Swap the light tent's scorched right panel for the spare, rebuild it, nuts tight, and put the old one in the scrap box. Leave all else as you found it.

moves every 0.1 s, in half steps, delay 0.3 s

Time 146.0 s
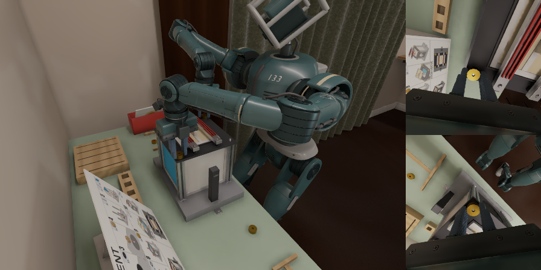C533 R501612454501600500600499490025e475542523 L481613390501600500584500554025e547561354

R500500500499584503500 L500498500499584503500
R500500500499574503500 L498498501498572501500
R500500500499556503500 L498498501498552501500
R498500501499542503500 L500498500500538500500
R498500501501538502500 L500498500500534500500
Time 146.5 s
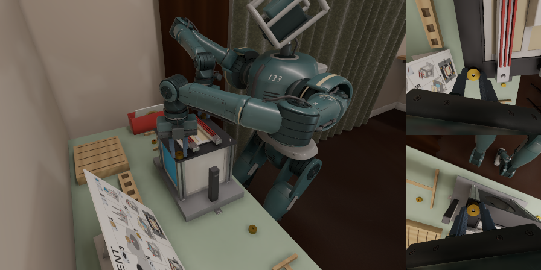C533 R501612454501600500580499440025e477539523 L481613390501600500600499501025e547563354

R500500500500536500500 L500498500500532500500
R500500500498536501500 L500498500498532501500
R500500500499536503500 L500498500498532501500
R498500501499538503500 L500498500498532501500
R498500501498538501500 L500498500498532501500
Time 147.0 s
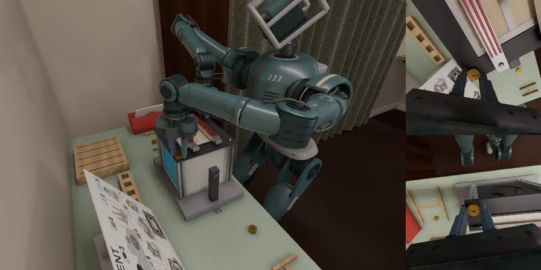C533 R501612454500600499548500412025e478537523 L481613390500600499593500464025e546564354

R498500501498538501500 L500498500500532500500
R500500500501530502500 L500498500500534500500
R501500502501516502500 L500498500500534500500
L500498500498526501500
R501500502500502500500 L500498500498514501500
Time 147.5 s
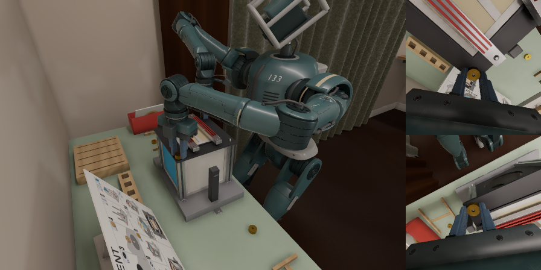C533 R500612454499600499520499402025e480534523 L481613390500600499581500441025e546564353

hold
hold
R501500502500508500500
R500500500500520500500
R500500500500530500500
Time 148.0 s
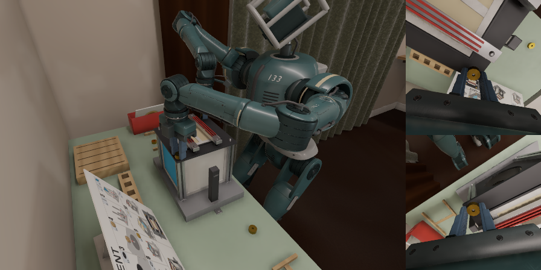C533 R501612454498600499517500401025e480534523 L481613390499600499572500431025e546565353

R500500500500534500500
R500500500498528501500
hold
hold
hold
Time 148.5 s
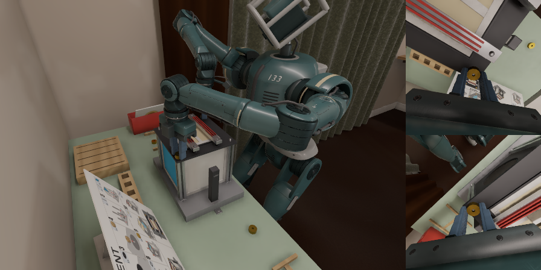C533 R501612454498600499497499400026e481533522 L481613390499600499572500431025e546565353

R500500500500506500500
R500500500500512500500
R500500500500516500500
R500500500500516500500
R500500500500514500500
hold
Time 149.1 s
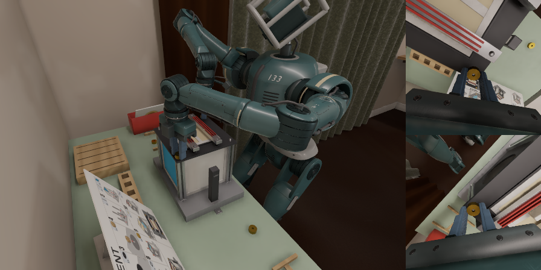C533 R501612454498600499489499401026e481532522 L481613390499600499572500431025e546565353

hold
R500500500500502500500
R500500500500514500500
R500500500498526501500
R500500500498530501500
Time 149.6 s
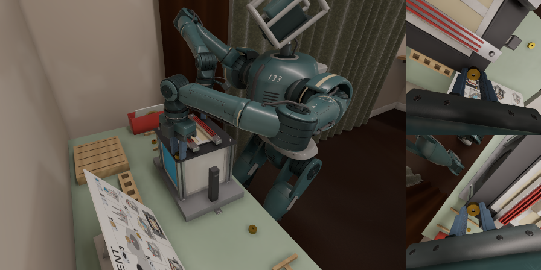C533 R501612454498600500484499401026e482532522 L481613390499600499572500430025e546565353

R501500502499528498500
R501500502499518498500
hold
hold
R500500500500504500500
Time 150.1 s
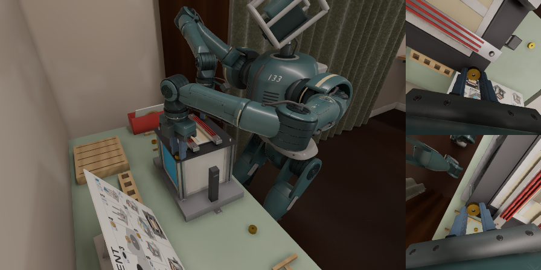C533 R501612454499600499464499407025e483531522 L481613390499600499572500430025e546565353

R500500500500510500500
R500500500500514500500
R501500502500518500500
R501500502500518500500
R500500500500514500500
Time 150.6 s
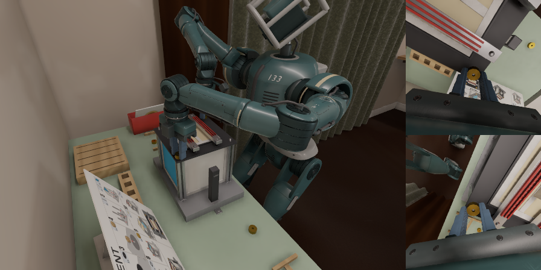C533 R501612454499600499459499409025e483530522 L481613390499600499572500430025e546565353

hold
hold
R498500501500502500510 L500498500500502500511
hold
L500500500
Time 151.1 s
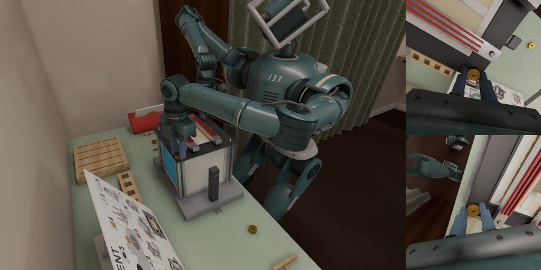C533 R501612454499600499452499412025e483530522 L481613390499600499572500430026e546565353

hold
R500494500 L500498500
R501472502 L500476500502500499500
R494450506502494499504 L508454498502496499504
R460450523501466497500 L541450483502478499500
R421464544501434497500 L574462464502456499500
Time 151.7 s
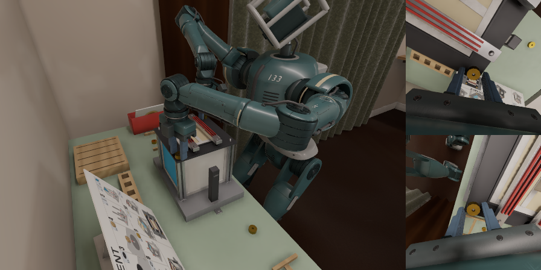C533 R500611454499600500451499413035e484529523 L481612390499600499571500430036e546564353

R397482558502416499500 L595482452502440499500
R390494562503410501500e488560572 L605494446502434499500
R388500563503408501500e494556561 L611500444500432500500
R387500561503408501500e497552550 L611502444500432500500
R386504562502406499500e498548540 L609510445502430499500
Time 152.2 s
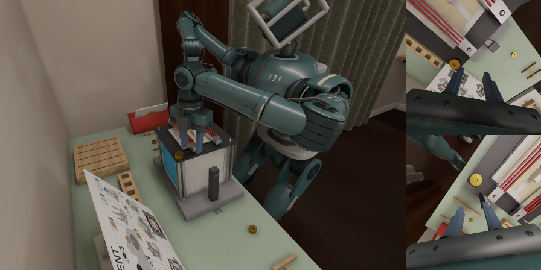C533 R483601464500600499499499400039e481541541 L497603382500600500591500458040e564561343

R387512561502404499500e499542531 L608520446502430499500
R395532559501406502500e497540523 L599542451501432497500
R402556555501406502500e494542517 L589566455501434497500
R422586541501418502500e490544511 L564588467500444500500
R446608527501432502500e488542503 L543606479500456500500
